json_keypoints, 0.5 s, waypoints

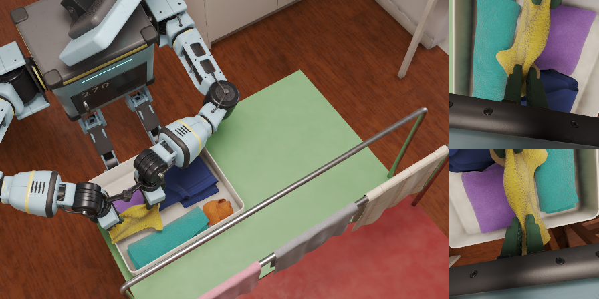R 489 -173 952, -1 21 -98, 100 -1 -1, 8. L 493 -75 950, 0 -22 -97, -100 0 0, 9. Base. Camera 1169 -129 2372, -44 21 -87, 50 86 -4
{"right": {"points": [490.2, -198.2, 1069.3, 475.0, -173.0, 952.2, 502.8, -173.4, 951.8]}, "left": {"points": [492.8, -48.2, 1066.6, 478.7, -74.9, 949.5, 507.3, -75.0, 949.6]}, "base": [0.0, 0.0, 0.000]}

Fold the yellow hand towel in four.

{"right": {"points": [454.8, -199.2, 1033.1, 445.8, -173.3, 915.7, 469.8, -173.7, 916.2]}, "left": {"points": [458.1, -48.3, 1030.0, 449.5, -75.5, 912.7, 474.6, -75.6, 913.6]}, "base": [0.0, 0.1, 0.000]}
